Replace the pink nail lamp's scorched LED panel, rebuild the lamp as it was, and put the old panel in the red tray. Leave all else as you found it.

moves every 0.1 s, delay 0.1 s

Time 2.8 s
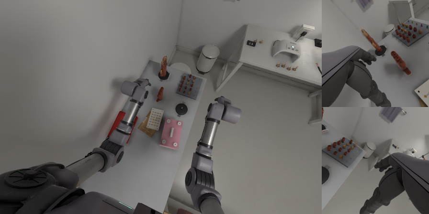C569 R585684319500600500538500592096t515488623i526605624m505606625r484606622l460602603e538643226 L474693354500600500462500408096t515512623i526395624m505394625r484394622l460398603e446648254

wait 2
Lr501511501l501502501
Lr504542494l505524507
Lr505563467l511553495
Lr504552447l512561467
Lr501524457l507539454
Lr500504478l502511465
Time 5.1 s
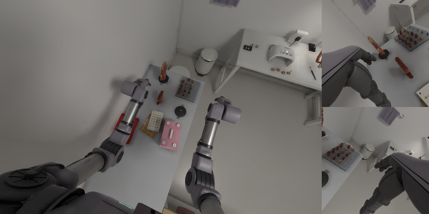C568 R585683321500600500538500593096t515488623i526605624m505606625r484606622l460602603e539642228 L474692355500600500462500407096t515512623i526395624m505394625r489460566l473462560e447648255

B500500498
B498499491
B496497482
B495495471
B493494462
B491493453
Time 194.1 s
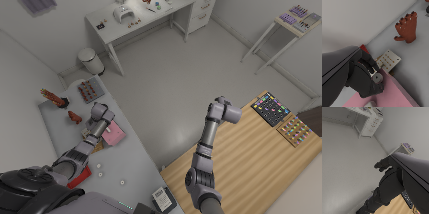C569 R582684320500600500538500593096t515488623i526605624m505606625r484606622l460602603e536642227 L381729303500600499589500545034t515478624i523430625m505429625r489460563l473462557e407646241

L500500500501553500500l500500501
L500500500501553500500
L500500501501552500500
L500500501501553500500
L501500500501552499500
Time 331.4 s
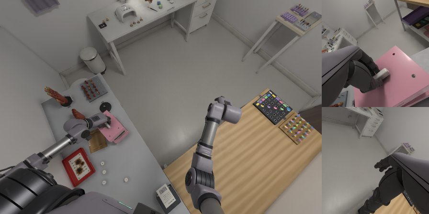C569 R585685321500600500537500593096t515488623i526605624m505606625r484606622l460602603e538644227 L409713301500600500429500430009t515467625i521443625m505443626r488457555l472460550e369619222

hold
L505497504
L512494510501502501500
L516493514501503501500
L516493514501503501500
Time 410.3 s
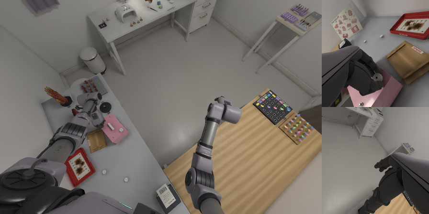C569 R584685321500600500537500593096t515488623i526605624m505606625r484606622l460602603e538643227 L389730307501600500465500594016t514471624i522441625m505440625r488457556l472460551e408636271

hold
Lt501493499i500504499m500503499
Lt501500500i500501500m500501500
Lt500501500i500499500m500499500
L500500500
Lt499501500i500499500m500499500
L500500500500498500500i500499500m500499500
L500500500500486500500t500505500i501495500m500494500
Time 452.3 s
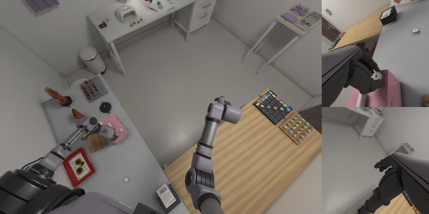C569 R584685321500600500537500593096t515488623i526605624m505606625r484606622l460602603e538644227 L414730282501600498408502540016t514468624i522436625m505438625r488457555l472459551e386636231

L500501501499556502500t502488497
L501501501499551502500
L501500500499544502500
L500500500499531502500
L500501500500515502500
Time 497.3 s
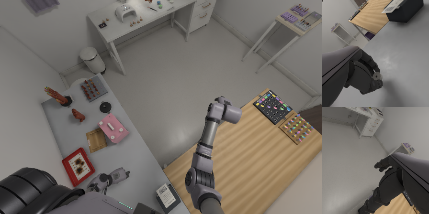C569 R585685321500600500537500593096t515488623i526605624m505606625r484606622l460602603e538643227 L436750221500600500407500463016t515469624i522437625m505439625r488459557l473462553e406630179

L483470550
L484470550
L485471549501493500500
L485472546501481500500
L487477537500471500500
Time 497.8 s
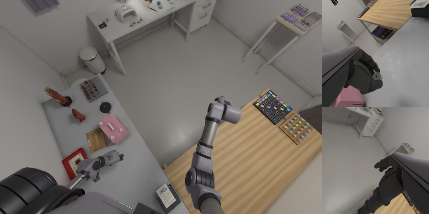C569 R585685321500600500537500593096t515488623i526605624m505606625r484606622l460602603e538644227 L427734248500600500410500456016t515469624i522437625m505439625r488458556l472461551e391626187

L491483528500466500500
L494487522501465500500
L494489520501466500500
L494490518501468500500
L495491517501470500500
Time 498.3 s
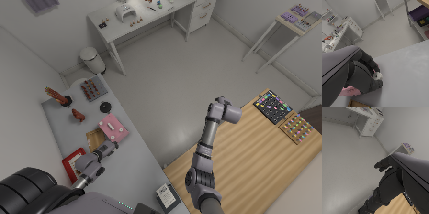C569 R585685321500600500537500593096t515488623i526605624m505606625r484606622l460602603e538644227 L422725262500600499451499413016t515469624i522437625m505439625r488458556l472461551e394624183

L496493514501473500500
L497496512501477501500
L496499514500475501500
L495500518500470500500
L493500523500463500500
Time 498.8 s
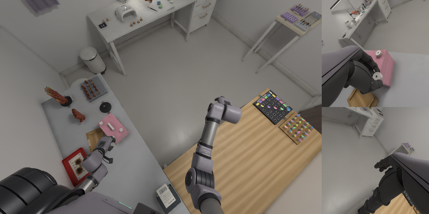C569 R585685321500600500537500593096t515488623i526605624m505606625r484606622l460602603e538644227 L419723270500600500498500400016t515469624i522437625m505439625r488458556l472461551e401628181

L492500527500456500500
L491500530500451500500
L491500531500450500500
L491500531500450500500
L491501530499451501500
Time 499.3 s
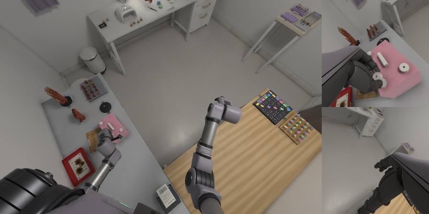C569 R585685321500600500537500593096t515488623i526605624m505606625r484606622l460602603e538644227 L415722285501600500573500431016t515469624i522437625m505439625r488458556l472461551e413641192

L491501530499451501500
L491500529499451500500
L491500529499451500500
L490500531499451500500
L491500530499452500500
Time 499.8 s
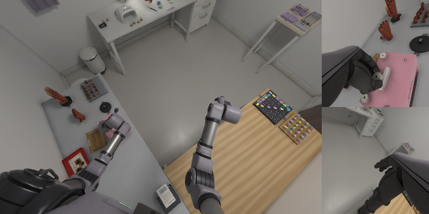C569 R585685321500600500537500593096t515488623i526605624m505606625r484606622l460602603e538644227 L409722301500600501599500515016t515469624i522437625m505439625r488458556l472461551e422651223

L490500530499451499500
L491500530499451499500
L491500530499452499500
L492500525499459499500
L494499518499470499500
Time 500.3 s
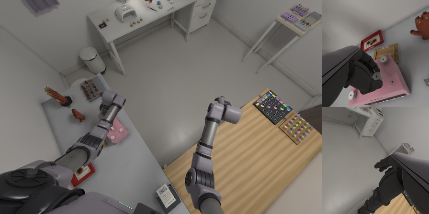C569 R585685321500600500537500593096t515488623i526605624m505606625r484606622l460602603e538644227 L404723317500600501550499586016t515469624i522437625m505439625r488458556l472461551e423646260

L497500509499482500500
L499499504500493500500
hold
hold
L500507501499500500500
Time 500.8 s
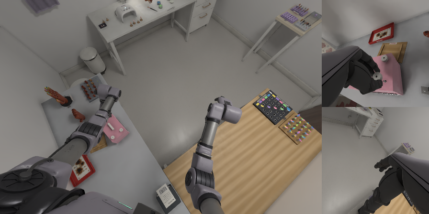C569 R584685321500600500537500593096t515488623i526605624m505606625r484606622l460602603e538644227 L403722320500600500530500595016t515469624i522437625m505439625r488458556l472461551e424640273

L500513502
L501513501499500500500
L500511500
L500509500
L500506501
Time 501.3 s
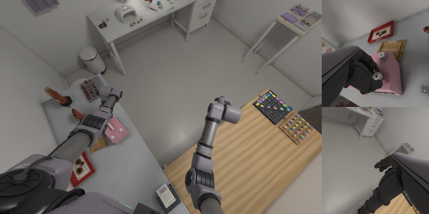C569 R585685321500600500537500593096t515488623i526605624m505606625r484606622l460602603e538644227 L403728321500600499530501595016t515469624i522437625m505439625r488458556l472461551e428636280

L500503500
L500501500
hold
hold
L500501500t500488497i500507498r500499500l500499500
L500502500t500487496m500507497
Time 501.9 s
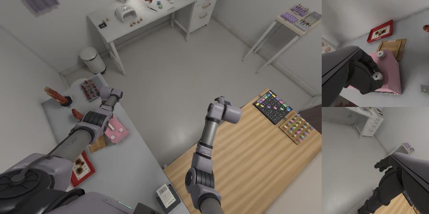C569 R585685321500600500537500593096t515488623i526605624m505606625r484606622l460602603e538644227 L403729321500600499530501595016t515469624i522437625m505439625r488458556l472461551e430634283

L500502500t500486496i499508498
L500502500500502500500t501486496
L500502500500513500500
L501501500500524500500
L501501499500536500500
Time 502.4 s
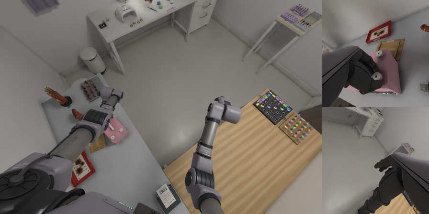C569 R584685321500600500537500593096t515488623i526605624m505606625r484606622l460602603e538644227 L403730321500600499537501593015t514469624i522437625m505439625r488457556l472460551e431635283

L500501499500547500500
L501502499501555500500
L501502499501557500500
L500501499501556500500
L501501499501556500500
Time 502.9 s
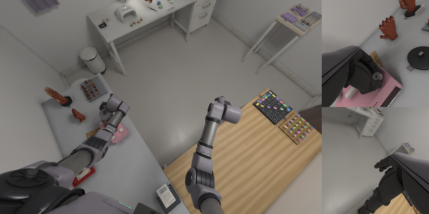C569 R585685321500600500537500593096t515488623i526605624m505606625r484606622l460602603e538643227 L403730321499600499594501533015t514469624i522437625m505439625r488457556l472460551e428649255

L500501498501556500500
L500501498501557500500
L500501498500556500500
L500501498500556500500
L500501498501554500500
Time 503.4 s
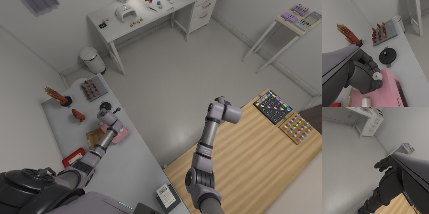C569 R585685321500600500537500593096t515488623i526605624m505606625r484606622l460602603e538644227 L403730321499600500577501436015t515469624i522437625m505440625r488457556l472460551e414650230

L500501498501551499500
L500501498501547499500
L499501498500541499500
L499501498500536500500
L499501498500534500500
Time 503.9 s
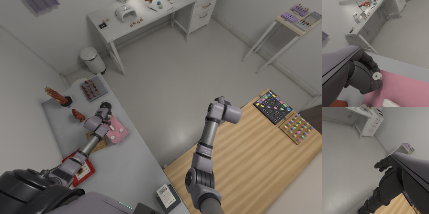C569 R585685321500600500537500593096t515488623i526605624m505606625r484606622l460602603e538644227 L403730321499600501498501400015t515469624i522437626m505439625r488457556l472460551e397643225

L499501498500535500500
L499501499499534500500
L499501499499535500500
L499501498499538499500
L499501498499542499500
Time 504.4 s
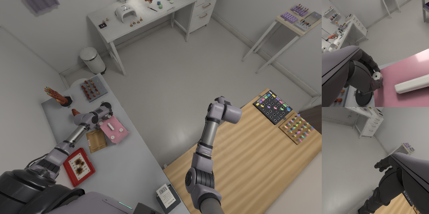C569 R585685321500600500537500593096t515488623i526605624m505606625r484606622l460602603e538644227 L403730321499600501440501420015t515469624i522437626m505440625r488457556l472460551e387636235

L499501499500547500500
L499501500500552500500
L499501500499552500500
L499501500499544500500
L500500499499533500500
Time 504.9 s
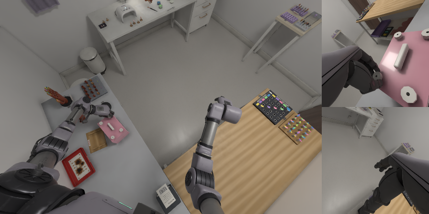C569 R585685321500600500537500593096t515488623i526605624m505606625r484606622l460602603e538644227 L403730321501600502400501493015t515468624i522437626m505439625r488457556l472460551e394635259

L500500499499517500500
hold
hold
Lt501489497m500505498
L500501499t500496499i500503499m500502499
